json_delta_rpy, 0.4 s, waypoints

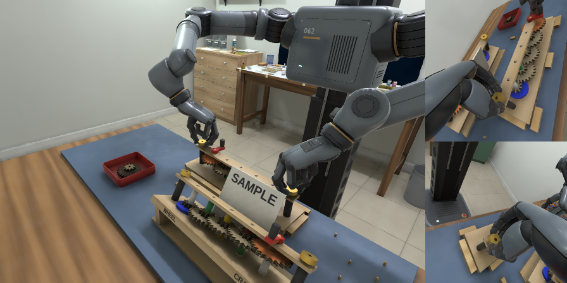R 503 -160 911, 0 -1 -100, -58 82 0, 18, tips 16 29 123, 25 63 124, 6 64 124, -13 42 57. L 501 155 911, -1 1 -100, -75 66 1, 17, tips 17 -30 123, 25 -64 124, 6 -64 124, -14 -43 57. Camera 958 362 1260, -62 -64 -45, -73 68 3

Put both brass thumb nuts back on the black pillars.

{"right": {"position": {"x": 0.1, "y": 1.1, "z": -0.2}, "rotation": {"roll": 0.6, "pitch": 0.0, "yaw": -21.6}, "grip": 0.03, "thumb": {"thumb_x": 1.4, "thumb_y": 12.2, "thumb_z": -3.3}, "index": {"index_x": -0.4, "index_y": -5.6, "index_z": -1.5}, "middle": {"middle_x": 0.0, "middle_y": -4.6, "middle_z": -1.8}, "ring": {"ring_x": 0.2, "ring_y": -0.4, "ring_z": 0.2}}, "left": {"position": {"x": 1.1, "y": 1.4, "z": 0.9}, "rotation": {"roll": -0.2, "pitch": -0.3, "yaw": -21.2}, "grip": 0.03, "thumb": {"thumb_x": 1.1, "thumb_y": -12.9, "thumb_z": -3.4}, "index": {"index_x": 0.0, "index_y": 5.5, "index_z": -1.3}, "middle": {"middle_x": 0.0, "middle_y": 7.2, "middle_z": -2.9}, "ring": {"ring_x": 0.1, "ring_y": -0.1, "ring_z": 0.0}}}
